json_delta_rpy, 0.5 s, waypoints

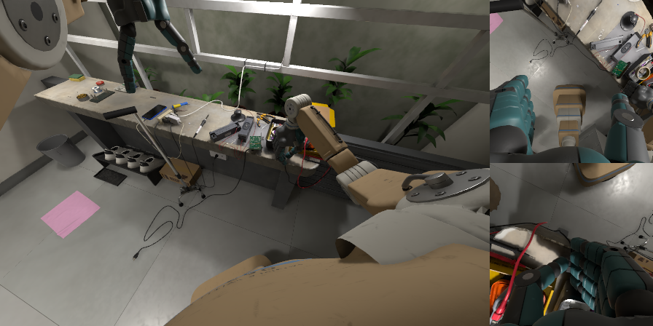R 508 -443 34, -1 -1 -100, 37 93 -1, 2, tips 0 -19 180, 43 9 183, 14 9 183, -14 9 183, -43 9 183. L 661 -33 434, 1 0 -100, 0 -100 0, 156, tips 0 97 180, 43 -93 183, 14 -93 183, -14 -93 183, -43 -93 183. Camera 101 -37 634, 57 -26 -78, -42 -91 0

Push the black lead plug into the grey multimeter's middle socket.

{"right": {"position": {"x": -10.1, "y": 9.8, "z": 61.4}, "rotation": {"roll": -1.8, "pitch": -9.5, "yaw": -8.5}, "grip": 0.00, "thumb": {"thumb_x": 0.0, "thumb_y": 7.1, "thumb_z": -2.2}, "index": {"index_x": 0.0, "index_y": -3.2, "index_z": -1.0}, "middle": {"middle_x": 0.0, "middle_y": -2.8, "middle_z": -1.0}, "ring": {"ring_x": 0.0, "ring_y": -3.2, "ring_z": -1.0}, "little": {"little_x": 0.0, "little_y": -3.2, "little_z": -1.0}}, "left": {"position": {"x": -0.4, "y": 0.4, "z": 0.8}}}
